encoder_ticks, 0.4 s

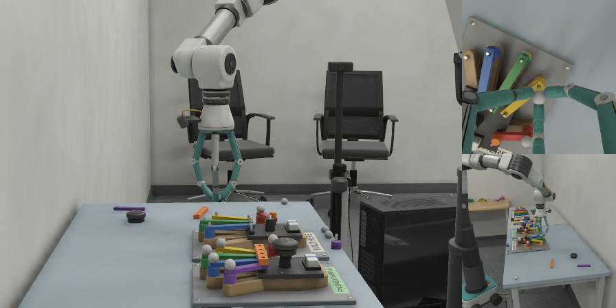R joints 68 76 -101 96 -100 58 -27, 392 -424 103, 0 0 -100, -64 -77 0, 15, tips 0 -14 199, 12 7 199, -12 6 199. Torso joints 531. Base. Camera 1352 867 458, -60 -78 -16, -79 61 0
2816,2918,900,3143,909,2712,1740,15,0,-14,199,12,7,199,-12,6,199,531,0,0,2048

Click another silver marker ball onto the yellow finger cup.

2790,2896,893,3112,905,2679,1737,1,0,-12,198,8,4,197,-7,4,197,531,0,0,2048
